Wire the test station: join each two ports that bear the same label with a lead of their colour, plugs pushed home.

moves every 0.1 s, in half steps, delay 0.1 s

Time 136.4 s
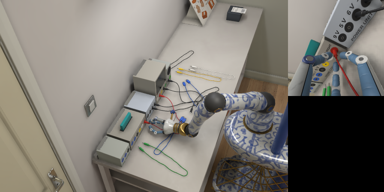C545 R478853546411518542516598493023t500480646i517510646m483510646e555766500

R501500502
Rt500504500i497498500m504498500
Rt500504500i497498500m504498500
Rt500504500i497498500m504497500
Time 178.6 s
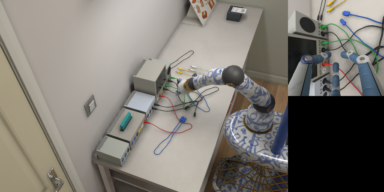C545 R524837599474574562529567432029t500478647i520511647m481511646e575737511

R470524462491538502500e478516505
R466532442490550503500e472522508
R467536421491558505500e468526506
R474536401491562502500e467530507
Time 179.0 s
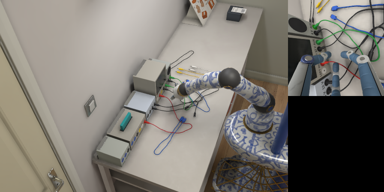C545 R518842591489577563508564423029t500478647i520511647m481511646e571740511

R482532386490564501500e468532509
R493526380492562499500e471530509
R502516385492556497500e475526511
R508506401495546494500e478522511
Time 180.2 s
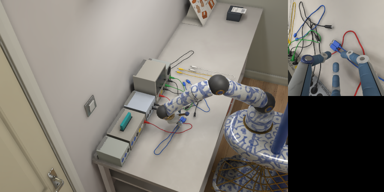C545 R517850550535581547454559433029t500478647i520511647m481511646e560751513

R521518553483498467500
R520520548483498467500
R517522538484498472500
R513522528487498479500
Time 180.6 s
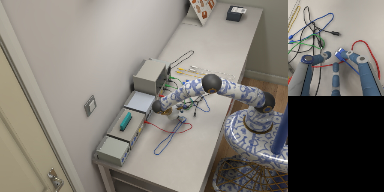C545 R522854560553576538469559425029t500478647i520511647m481511646e554757523

R509520516494498490500
R502518506
R496510495
R490502485
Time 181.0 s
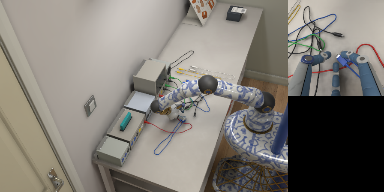C545 R523858563558574535474557422028t500478647i520511647m481510646e551763527

R484500475m499502501
R478500468m499503501
R476500465
R476500463m500504501
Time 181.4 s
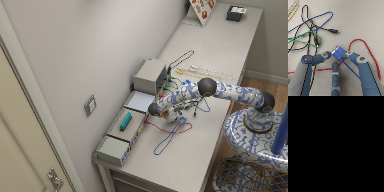C545 R520858558558574535474558423028t500478647i520511647m480509646e550765525

R479500466m500505501
R485500473m502507501
R493494485504500507500
R499486493509500516500m504510500
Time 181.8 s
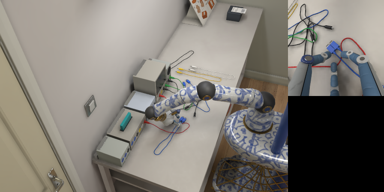C545 R515858552557574536473558423030t500478647i520511647m478506647e548769523

R506482498515500524500m504510500
R508482503519500528500m500500499
R511486507520500530500m499496500
R511488507519500528500
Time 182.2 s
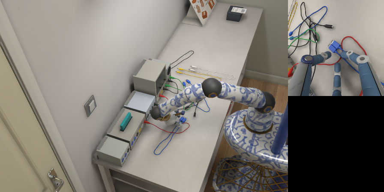C545 R516855552543578545462561430030t500478647i520511647m481515647e554760518

R507492505513500518500
hold
R500500500
hold
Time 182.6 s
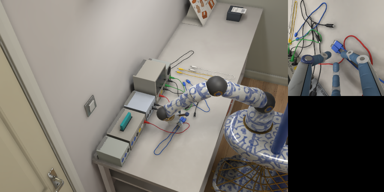C545 R517854553535579551455562435029t500478647i520511647m480511647e558753514

R501502502
R506508513502500499500
R509516523503500497500
R510520521503500497500
R505520512503500497500
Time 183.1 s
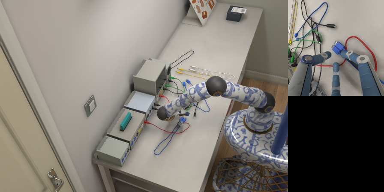C545 R518855556536578552456563436029t500478647i520511647m481511647e558754514

R501516504
R500514503
R500508506
R498502513
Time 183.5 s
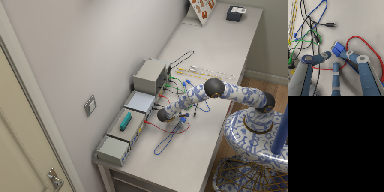C545 R519859557537577553457564437028t500478647i519510646m481511647e556757514

R496502520
R494500524
R494500524i500501500m499501500
R496500520
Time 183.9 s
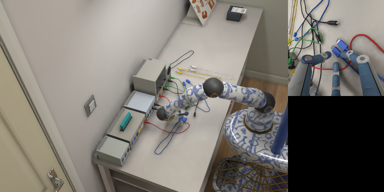C545 R518859561537577553457564437029t500478647i520511647m481511647e555758516

R498492513
R497482503
R495474491498500501500
R491470484497500503500
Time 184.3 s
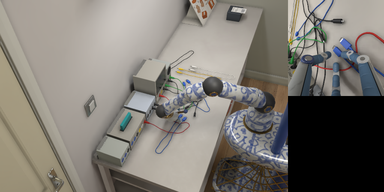C545 R517858563537577553457564437029t500478647i520512647m481511647e555757518

R484470472495500504500
R480474462494500505500
R479482463495500504500
R484488472497500503500
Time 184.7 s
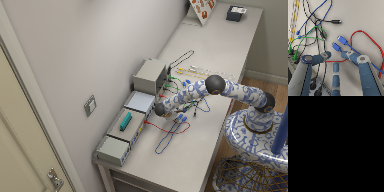C545 R514852557534580550455561434029t500478647i520512647m481512647e558754517

R491494484
R498498494497500500500
hold
hold
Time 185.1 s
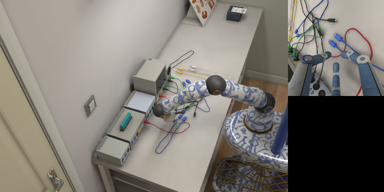C545 R511850553533581548454559433029t500478647i520512647m481512647e558754516

R514512517506500498500e498508488
R529524531512500492500e494514487
R531530534513500491500
R527530532512500492500
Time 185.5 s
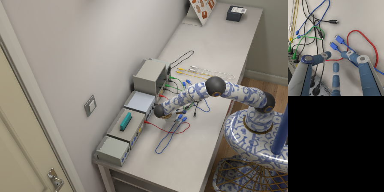C545 R514853557536578551456563436029t500478647i520512647m481512647e557755515

R521528524509500495500
R514522517506500498500
R512516514
R509510513
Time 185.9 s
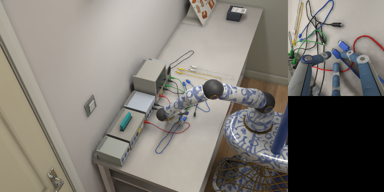C545 R519859562539573557459569440029t500478647i519511646m481512647e555759514

R506504510
hold
hold
hold
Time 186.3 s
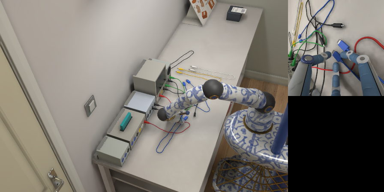C545 R520860564539573557459569440028t500478647i519511646m481511646e555759515

Rt500506500i496498501m504498501
Rt500510500i491495501m508495501
Rt500503499i496498499m504498499
Rt500507497i490496495m509495495
Rt500510495i485493492m515493492
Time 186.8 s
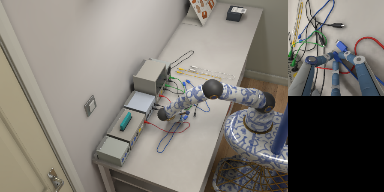C545 R521860564539573557459569440017t500484646i515507647m485508647e555759515

R500500500t500511496
Rt500506498m514495494
hold
hold
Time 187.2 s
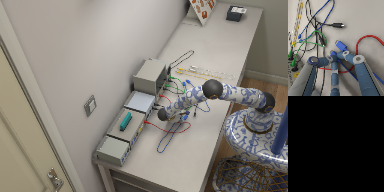C545 R521860564539573557459569440007t500494642i514503646m486503646e555759515

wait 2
R500500500
R500498500
R500496500
R500490500
R500484500
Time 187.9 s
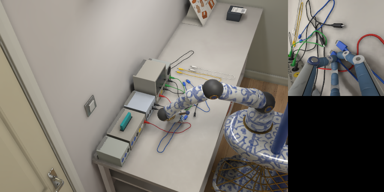C545 R520859564539573557459569440007t500494642i514503646m486503646e555759515

R500474500
R501466502
R501470502
R500484500
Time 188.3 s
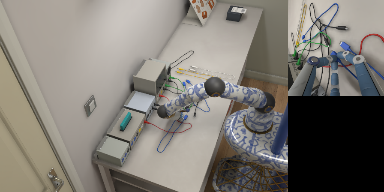C545 R521854564539573557459569440007t500494642i514503646m486503646e557756515

hold
hold
hold
R500492500
R499482498
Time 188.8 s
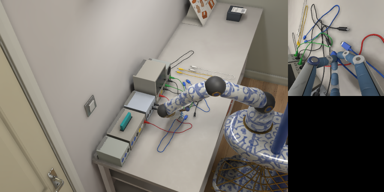C545 R520852564539573557459569440007t500494642i514503646m486503646e557755515

R494474492500496500500
R489470483500492500500
R479468473500480500500
R472466464500470500500
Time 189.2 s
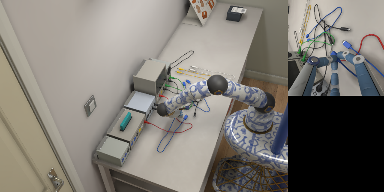C545 R518847562536573558461569438007t500494642i514503646m486503646e559752514

R468468456500464500500
R464472455500462500500
R463478453500462500500
R463482453500464500500
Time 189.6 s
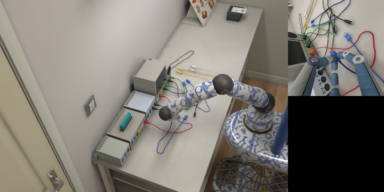C545 R510840553519573566480568430007t500494642i514503646m486503646e564747510

R463486450500462500500
R461490452500462500500
R461494452500462500500
R460496450500462500500
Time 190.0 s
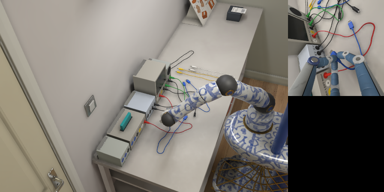C545 R501837542500573568500568427007t500494642i514503646m486503646e567745506

R460498450500464500500
R461498452498464501500
R461500452498462501500
R461502452500462500500e509500482
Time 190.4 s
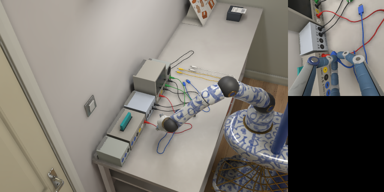C545 R492837531482573566520568430007t500494642i514503646m486503646e569745503

R460502453500462500500
R460504453498462501500
R461506454498462501500
R461508452500462503500
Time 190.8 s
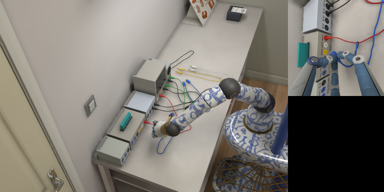C545 R483838521464573558539568438007t500494642i514503646m486503646e570745500

R461512452498462501500
R461516454500462500500
R459520461500462500500
R457526465498462501500
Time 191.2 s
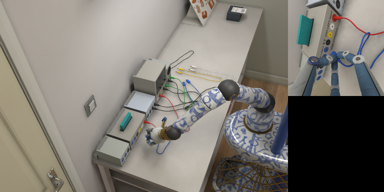C545 R473841510449573546555568452007t500494642i514503646m486503646e569747499

R456532477498464501500
R457536489498466501500
R463534503498474501500
R472526511498486501500i486498494
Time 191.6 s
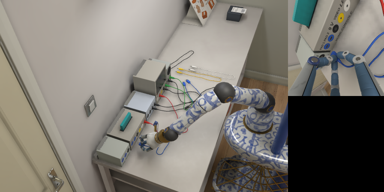C545 R464848505439573531566568467007t500494642i514503646m486503646e565751500

R485516507
hold
hold
R501498502500498500500
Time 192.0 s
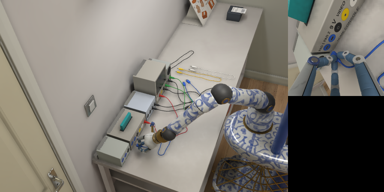C545 R461851507438573528567568470007t500494642i514503646m486503646e562754501

hold
hold
R493500504501504502500
R484500506501506504500
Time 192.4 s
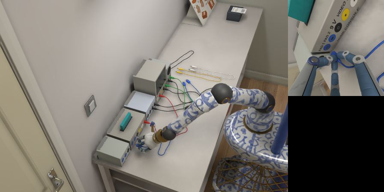C545 R461851507438573528567568470007t500494642i514503646m486503646e562754501

R484502506500506503500
R487500506501504502500
R490500506
R490498503
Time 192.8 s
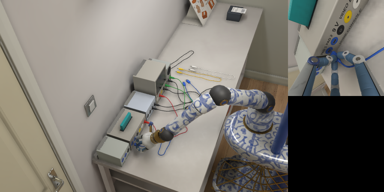C545 R458851508438572531565570469007t500494642i514503646m486503646e560756501

R490498503m513496494
R490498503
hold
hold
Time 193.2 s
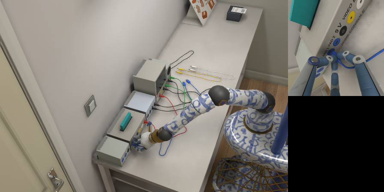C545 R456851509438572531565570469007t500495642i514504646m486503646e559757502

Rm514496494
hold
Rt500502499i484495492m516495492
R495502504504500502500t500506497i480493488m521492488
R495502504507500502500i479492488
R495502504497502505500
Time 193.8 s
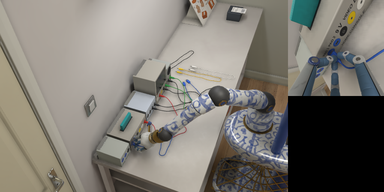C545 R456851509437571532564571470006t500496642i513504645m486503646e559758502

R495502507489502509500m521492487
R494502505501500502500
R491502505515500495500
R491504505503500500500i478493488m521492488
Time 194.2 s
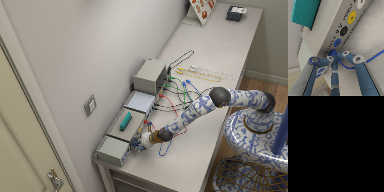C545 R455851509436570532563572469005t500496642i514504645m486503645e560758500

R492502506490500506500t500504498
R491502508497500503500i479492488
R490502506512500495500
R490502506503500497500t500503498m521492488
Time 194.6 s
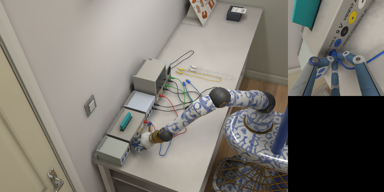C545 R455851509435569532562572470005t500497641i513504645m486504645e560758500

R492504509488500505500m522492487
R494502508495500504500
R491504505506500498500
R491504505507500496500i478493487
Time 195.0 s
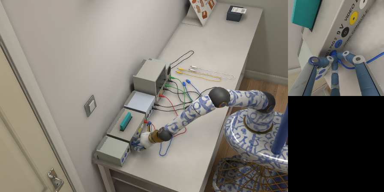C545 R454851510435569531562572469005t500496641i514504645m487504645e559758500

Ri478493488m521492488
Rt500503499
hold
Rt500502499i483494491m516494491
R495502504t500501500i494498498m506498498
R498500501t500499500i501500500m499500500
R500500503t500498500i501501500m499501500
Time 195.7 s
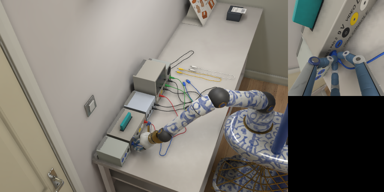C545 R454851509436569533563572471006t500496641i514504646m486504646e559759500

Rt500498500i501501500m499501500
R503500500t500497500i502501499m499501499
R510498497t500492501i504503500m496504500
R521486490498500501500t500488503i504505500m495506500
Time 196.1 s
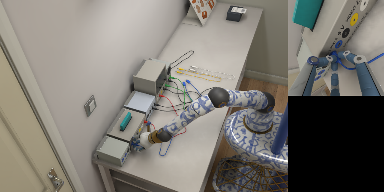C545 R454851510436569533563572471011t500494642i516505646m483505646e559759500

R531472487t500488504i503505501m496506501
R534458484500498503500t500491504m499503501
R532456486
R522472492t500497501i500501500
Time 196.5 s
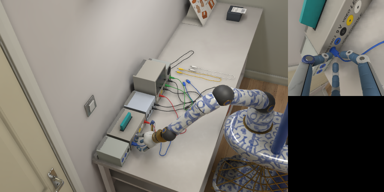C545 R460846507434568532562573470027t500481645i519510646m479511646e564752498

R507490496500500500500i500501500
Rm500501500
hold
R504498502m501500500
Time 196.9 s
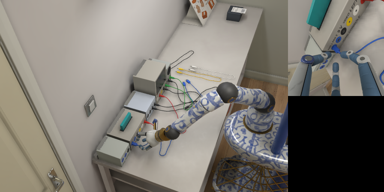C545 R463842506434568532561573471029t500478646i519511646m480511647e567749498

R520486499500504500500
R536472499499508498500
R542474506499520498500
R541486520499532496500
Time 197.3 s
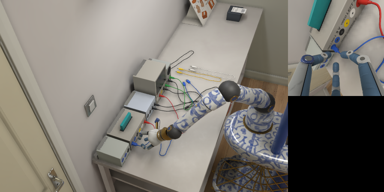C545 R467839505435568533561573469029t500478646i519511646m481511647e570746498

R539494527499536496500
R539496530497538497500
R537500531497538497500
R536502533498536494500
